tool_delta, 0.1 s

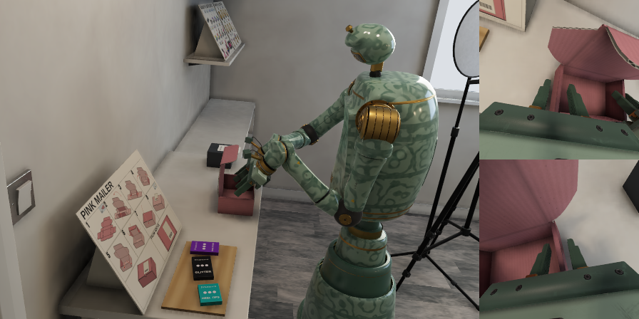R 38 693 1544, -69 72 6, 10 1 100, 33. L 43 644 1330, -61 77 18, 10 -14 98, 33. Base. Camera 1551, 3 37 93, 100 -7 0

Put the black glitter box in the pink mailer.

R508503468506494504500 L493464476499496502500
